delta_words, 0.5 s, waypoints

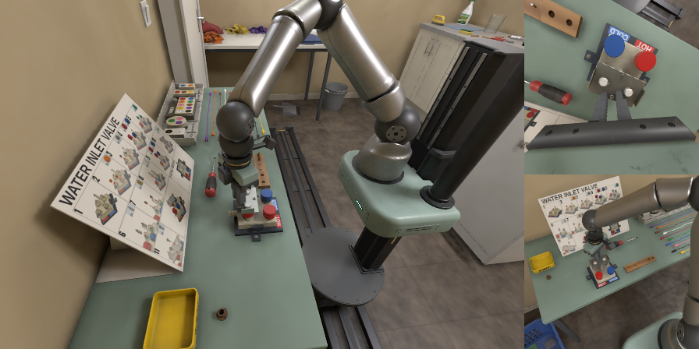R -48 469 432, 0 100 1, 59 1 -81, 14. Base. Camera 1379, 2 67 74, 100 -3 0

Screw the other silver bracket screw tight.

R right 0 tipaway 0 close 13
